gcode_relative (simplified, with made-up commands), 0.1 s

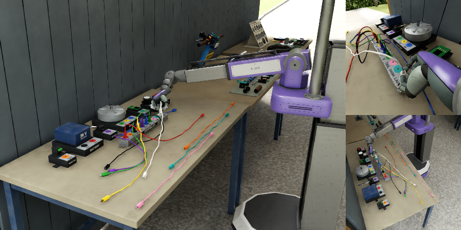R 744 121 52, -41 53 -74, 87 48 -14, 0, tips 18 36 104, 19 59 103, 7 32 69, -8 29 63, -17 31 56. Base. Camera 110 1986 805, 27 -89 -37, -96 -29 1

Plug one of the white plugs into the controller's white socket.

G91 G1 X0.8 Y0.8 Z-0.3
M100 (thumb) 0.2 2.0 -1.5
M100 (index) 0.5 -2.0 -1.5
